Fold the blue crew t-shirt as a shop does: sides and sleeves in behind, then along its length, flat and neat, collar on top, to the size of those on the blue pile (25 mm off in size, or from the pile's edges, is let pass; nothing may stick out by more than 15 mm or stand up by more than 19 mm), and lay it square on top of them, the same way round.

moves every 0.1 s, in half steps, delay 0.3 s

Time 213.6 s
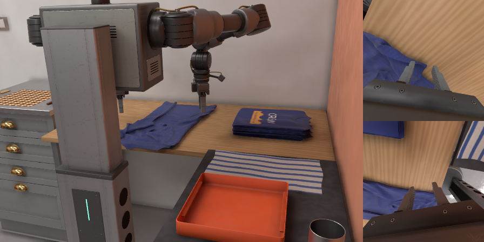C520 R520625624500600501507501400044e571530604 L419642685500600498477502597044e367543679

R513500494 L519520514502462499500
L516520513500464500500
L513516510500472500500
L511510506500480500500
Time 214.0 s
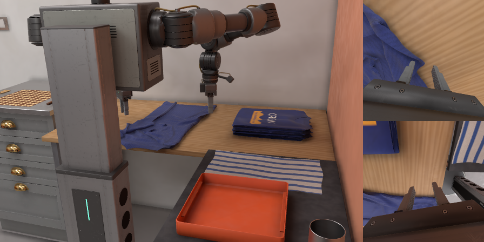C520 R528625620500600501496501400044e577529596 L423646688500600498451502587044e371547679

L506504504
hold
hold
L500514500
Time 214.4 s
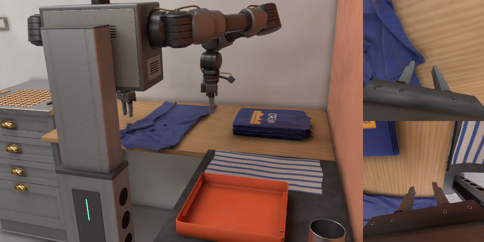C520 R528625620500600501495501400044e577529596 L426650690500600498433502575044e374551678

L500530500
L499540498e511522495
L497540499e511520495
L500532500
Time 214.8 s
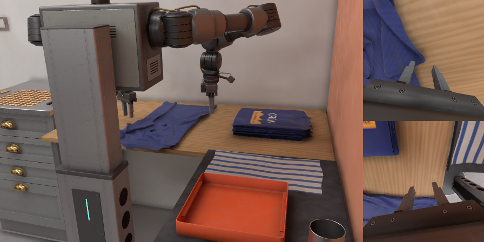C520 R528625619500600501495501400044e577529596 L426651690500600498433502574044e375552678

L500528500
L500522500
L500514500
L500508500
